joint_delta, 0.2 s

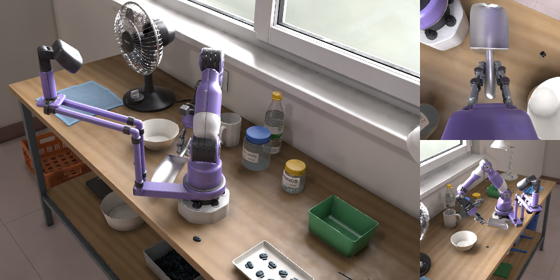R joints 1 26 115 -44 71 55, 171 79 74, -58 23 -78, 33 94 4, 18. Camera -1056 -85 924, 84 6 -55, 8 -100 2

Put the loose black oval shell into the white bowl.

R531449505536527534482
